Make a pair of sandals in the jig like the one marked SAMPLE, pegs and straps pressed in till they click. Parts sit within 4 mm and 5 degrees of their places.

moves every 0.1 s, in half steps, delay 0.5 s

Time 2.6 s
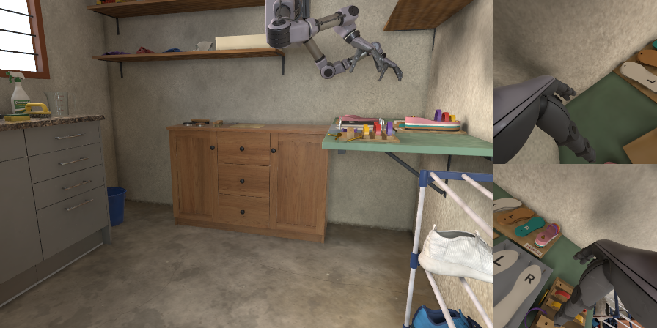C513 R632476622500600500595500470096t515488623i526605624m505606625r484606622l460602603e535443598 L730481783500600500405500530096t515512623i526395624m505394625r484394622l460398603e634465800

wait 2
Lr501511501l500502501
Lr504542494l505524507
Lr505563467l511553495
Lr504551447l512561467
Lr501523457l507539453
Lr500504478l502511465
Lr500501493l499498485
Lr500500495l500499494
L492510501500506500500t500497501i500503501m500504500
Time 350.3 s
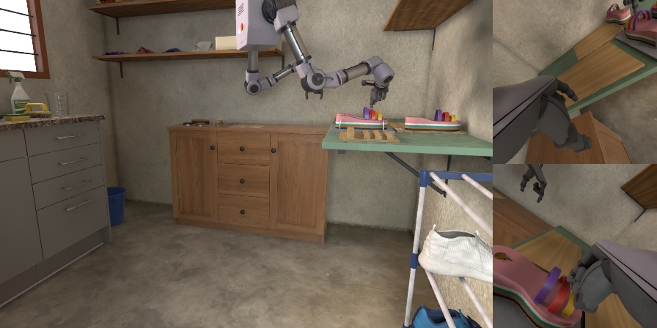C513 R661517668505594534530466589000t521544581i520547625m505543575r489540567l473538560e575488621 L608508771500600501401500514048t515497625i524411626m505457574r489460566l473462559e512491761

hold
R499500498
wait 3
R501504502
R499510503
R499512503
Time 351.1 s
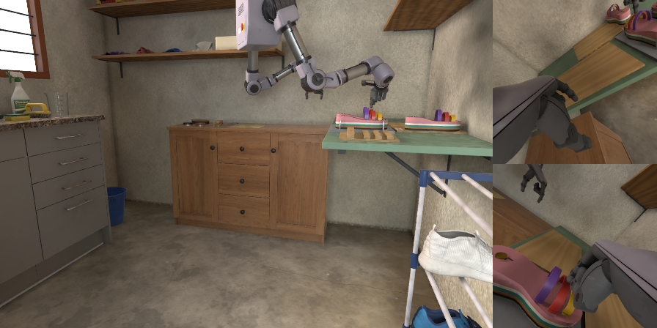C513 R661517667504594534530466589000t521544581i520547625m505543575r489540567l473538560e575488620 L608508771500600501401500514048t515497625i524411626m505457574r489460566l473462559e512491761

R496514501
R495518497i500499500
R493522498
R493524498i500499500
Ri500501500
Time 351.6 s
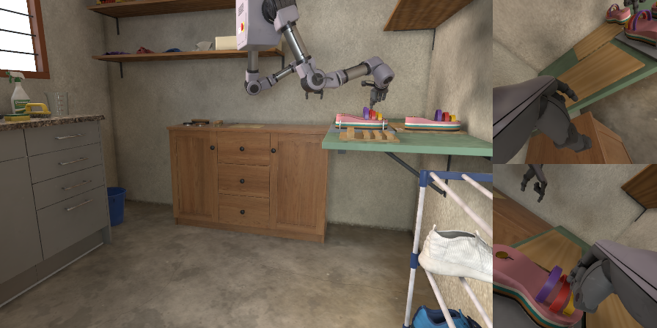C513 R661518667504594534530466589000t521544581i520547625m505543575r489540567l473538560e575488621 L608508771500600501401500514048t515497625i524411626m505457574r489460566l473462559e512491761

Ri500501500
Ri500499500
Ri500497499
R491526499
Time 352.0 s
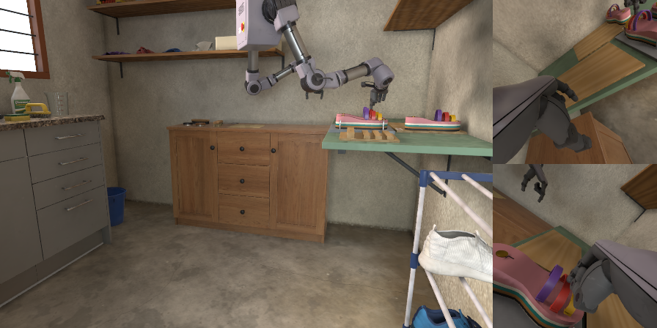C513 R661519668505594535529465589000t521544581i520547624m505543575r489540567l473538560e574488620 L609508771500600501401500514048t515497625i524411626m505457574r489460566l473462559e512491761

R491530497i500498499
R488534496i500497499
hold
R489536497
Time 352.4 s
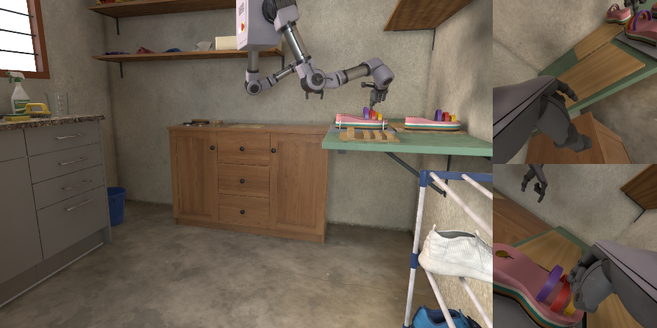C513 R661519668505593535529465589000t521544581i521548625m505543575r489540567l473538560e574488620 L609508771500600501401500514048t515497625i524411626m505457574r489460566l473462559e512491761

Ri500497499
hold
hold
R494516500
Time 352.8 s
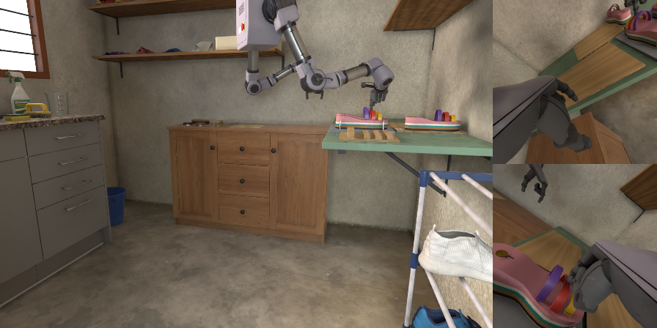C513 R661519667505593536529464589000t521544581i520548625m505543575r489540567l473538560e574488620 L609508771500600501401500514048t515497625i524411626m505457574r489460566l473462559e512491761

R494496502
R487474506
R480456509i500498499
R472472511i500501500
R466500511
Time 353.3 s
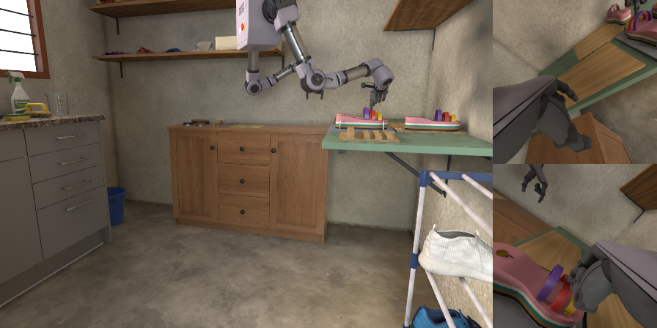C513 R661519667505593536529464589000t521544581i520548625m505543575r489540567l473538560e574488620 L609508771500600501401500514048t515497625i524411626m505457574r489460566l473462559e512491761

R475510508
Ri500499500
R502500499
Ri500499500
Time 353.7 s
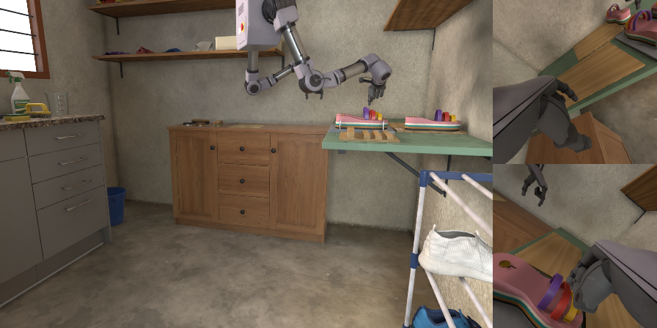C513 R658513669505594534530466589000t521544581i520545624m505543575r489540567l473538560e573489621 L608508771500600501401500514048t515497625i524411626m505457574r489460566l473462559e512491761

Ri500501500
R501506502
R503512503
R501514502
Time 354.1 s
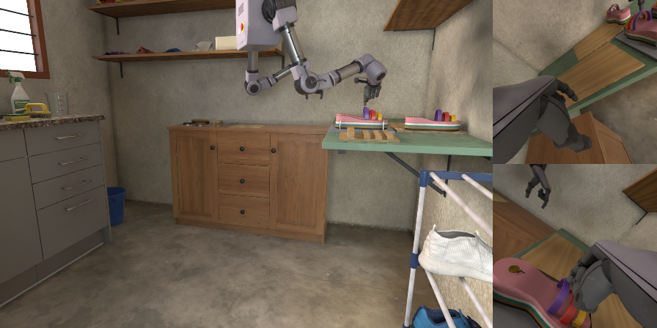C513 R654514670505594534530466589000t521544581i520547624m505543575r489540567l473538560e568491622 L608508771500600501401500514048t515497625i524411626m505457574r489460566l473462559e512491761

R497514499
R494518496i500502501
R492522496i500501500
R493524498i500501501
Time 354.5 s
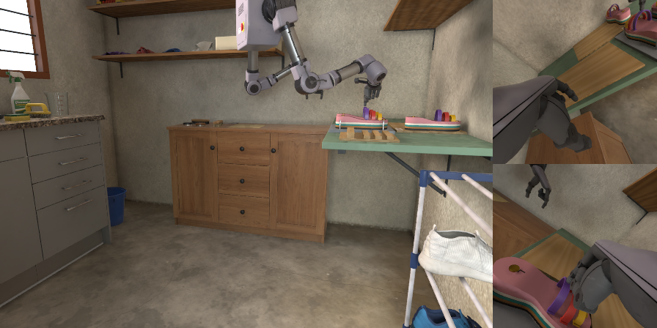C513 R654515670504594534530466589000t521544581i520545624m505543575r489540567l473538560e568491622 L608508771500600501401500514048t515497625i524411626m505457574r489460566l473462559e512491761

R493524498i500502501
Ri500502501
Ri500501501
R494520500
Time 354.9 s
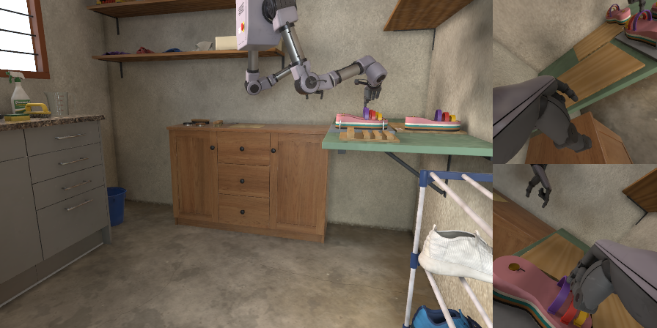C513 R654516670505594535529465589000t521544581i520547624m505543575r489540567l473538560e568491622 L609508771500600501401500514048t515497625i524411626m505457574r489460566l473462559e512491761

R499504503
R499488498i500499500
R493480473i500499500
R484480440i500500501
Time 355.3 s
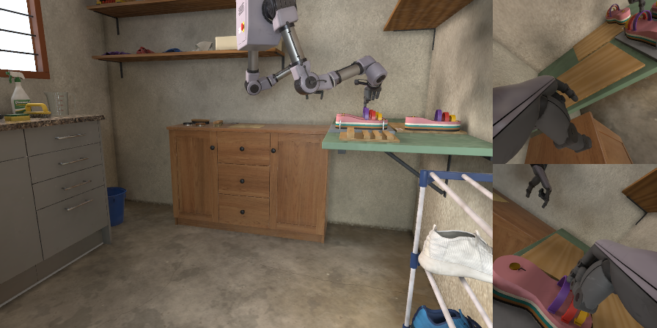C513 R654516670505594535529465589000t521544581i520547625m505543575r489540567l473538560e568491622 L609508771500600501401500514048t515497625i524411626m505457574r489460566l473462559e512491761

R475492418
R470498409
R471500406
R473502412i500501500
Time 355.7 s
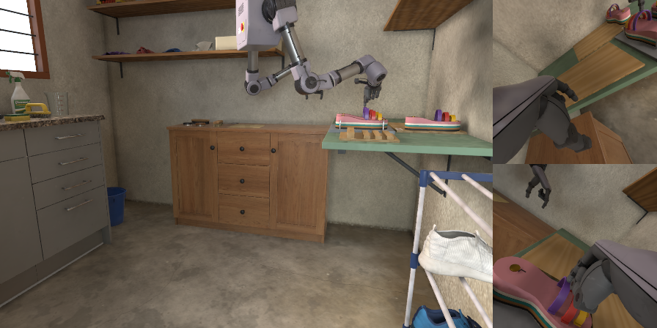C513 R654514669504594534530466589000t521544581i520547625m505543575r489540567l473538560e568491622 L608508771500600501401500514048t515497625i524411626m505457574r489460566l473462559e512491761

R478508429
R484514451
R492512475
Ri500502501
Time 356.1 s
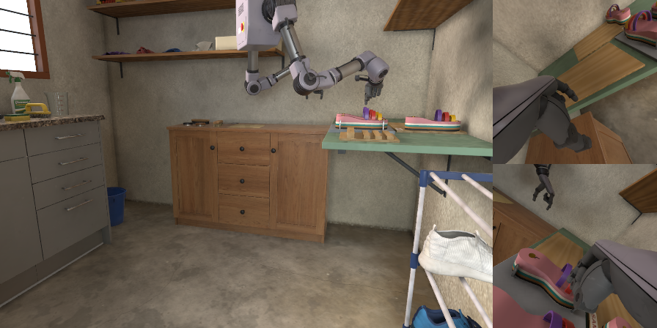C513 R648513651505594534530466589000t521544581i520547624m505543575r489540567l473538560e564490603 L608508771500600500401500514048t515497625i524411626m505457574r489460566l473462559e512491761

hold
hold
R503500503
R506502506
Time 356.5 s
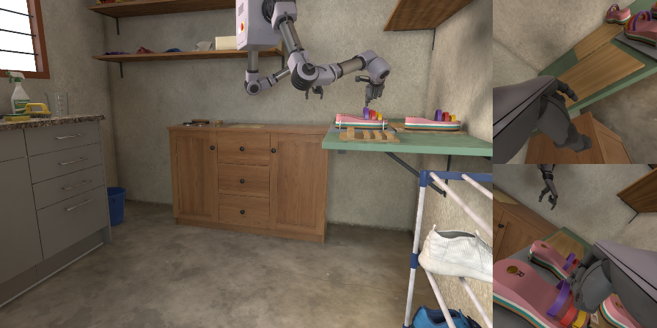C513 R644515637504594534530466589000t521544580i520545624m505543575r489540567l473538560e558484582 L608508771500600500401500514048t515497625i524411626m505457574r489460566l473462559e512491761

R506502504
hold
hold
hold
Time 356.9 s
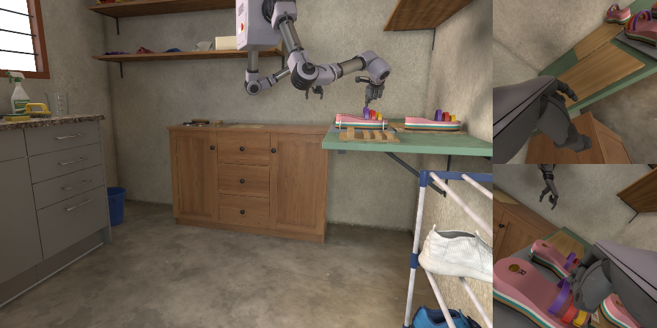C513 R644515637504594534530466589000t521544581i520547625m505543575r489540567l473538560e558484582 L608508771500600501401500514048t515497625i524411626m505457574r489460566l473462559e512491761

hold
R497506499
R496512499
R496514499
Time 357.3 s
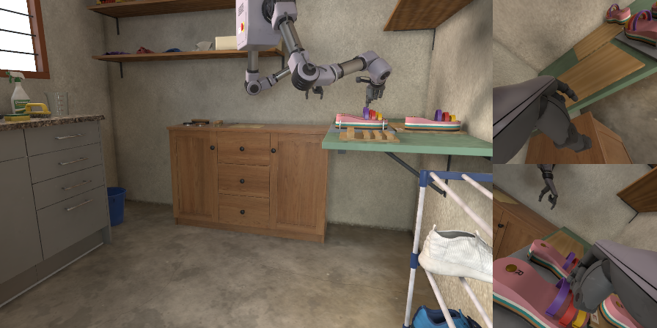C513 R645515638504594534529466589000t521544581i520547625m505543575r489540567l473538560e559484584 L608508771500600501401500514048t515497625i524411626m505457574r489460566l473462559e512491761

R496516499
R495520497
R492524496
R493524498
R493524498i500497499
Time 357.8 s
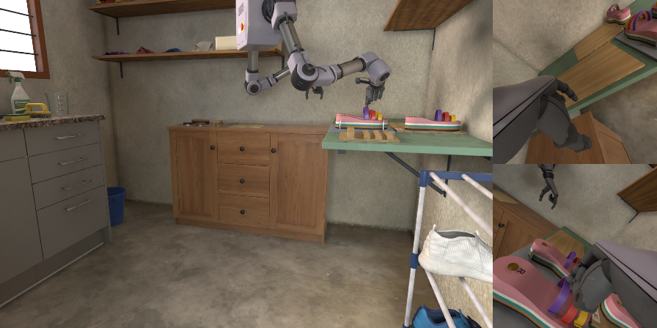C513 R644516638504594534529466589000t521544581i520547625m505543575r489540567l473538560e558485584 L608508771500600501401500514048t515497625i524411626m505457574r489460566l473462559e512491761

Ri500497499
Ri500497499
R496520499i500496499
R507504496
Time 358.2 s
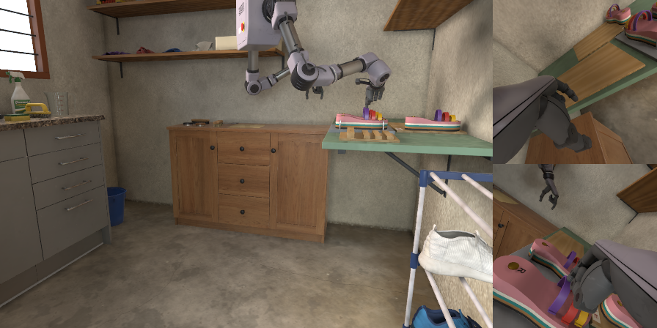C513 R644516638505594535529465589000t521544581i521549625m505543575r489540567l473538560e558484583 L609508771500600501401500514048t515497625i524411626m505457574r489460566l473462559e512491761

R521490493
R532498489i500495498
R536512488i500498499
R521514493i500501501
hold
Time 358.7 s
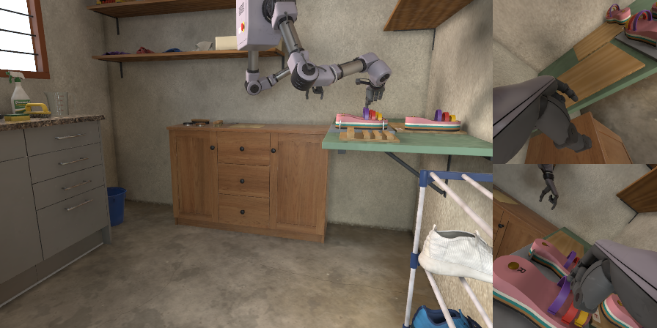C513 R644516637504594535529466589000t521544581i521549625m505543575r489540567l473538560e559484583 L608508771500600501401500514048t515497625i524411626m505457574r489460566l473462559e512491761

Ri500502501
R500500500
hold
R505502503
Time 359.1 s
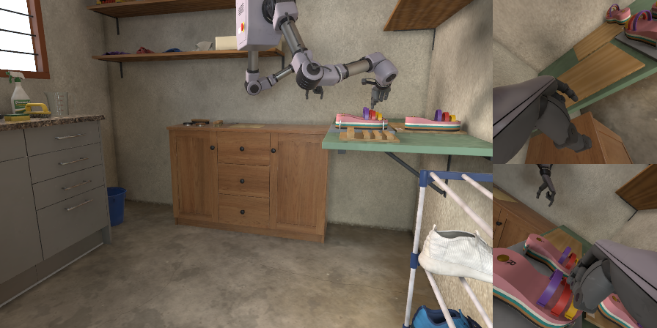C513 R651517635504594534530466589000t521544581i520544623m505543575r489540567l473538560e564484585 L608508771500600501401500514048t515497625i524411626m505457574r489460566l473462559e512491761

R509502503
R508500504
hold
hold
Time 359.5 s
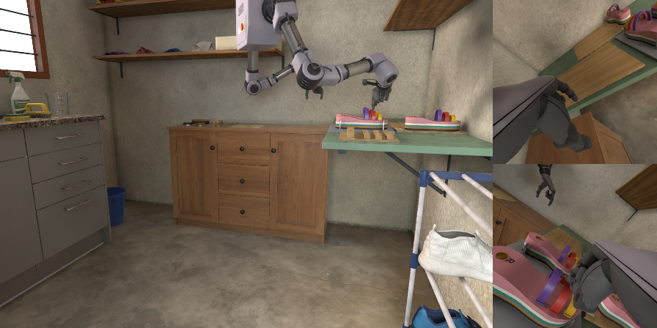C513 R651518635504594534530466589000t521544580i520547624m505543575r489540567l473538560e564484586 L608508771500600501401500514048t515497625i524411626m505457574r489460566l473462559e512491761

hold
hold
R499504498
R496510495
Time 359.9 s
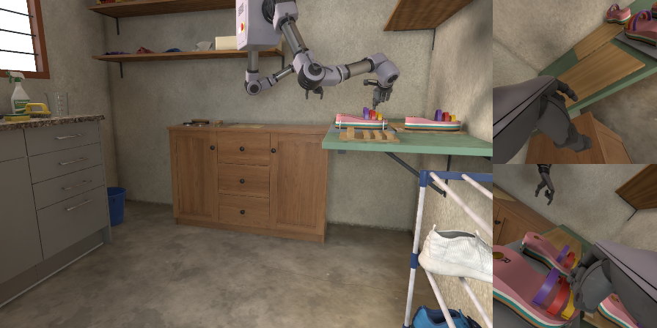C513 R652518636504594534530466589000t521544581i520547625m505543575r489540567l473538560e566484587 L608508771500600501401500514048t515497625i524411626m505457574r489460566l473462559e512491761

R494512496
R495514497
R493518498
R491524499
R491526499
Ri500498499
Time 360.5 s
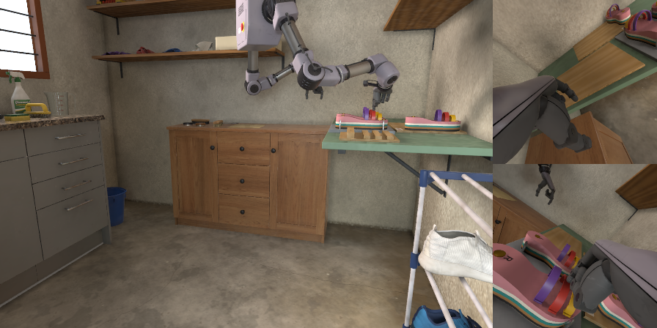C513 R652519635505594534529466589000t521544581i520548625m505543575r489540567l473538560e565484587 L608508771500600501401500514048t515497625i524411626m505457574r489460566l473462559e512491761

Ri500497499
hold
hold
R506506498i500496499
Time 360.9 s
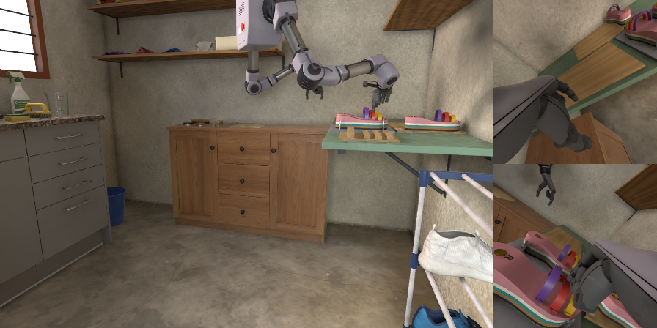C513 R652519635505594535529465589000t521544581i521549625m505543575r489540567l473538560e564484586 L609508771500600501401500514048t515497625i524411626m505457574r489460566l473462559e512491761

R518492496
R531500492i500495498
R534514489
R520514496i500501500
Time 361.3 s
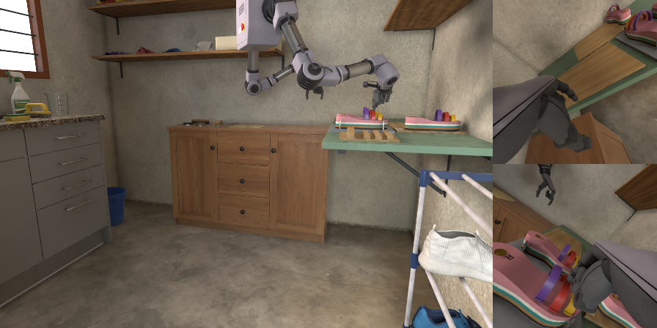C513 R652519635505593535529465589000t521544581i521549625m505543575r489540567l473538560e564484586 L609508771500600501401500514048t515497625i524411626m505457574r489460566l473462559e512491761

R504506501
hold
Ri500502501
Ri500501501
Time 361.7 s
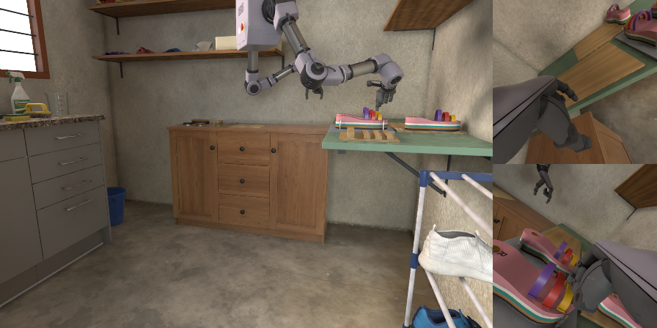C513 R657520633504594534530466589000t521544581i520544623m505543575r489540567l473538560e570483588 L608508771500600501401500514048t515497625i524411626m505457574r489460566l473462559e512491761

R502506499
R504512499
R502512499
R496516499
R493522498
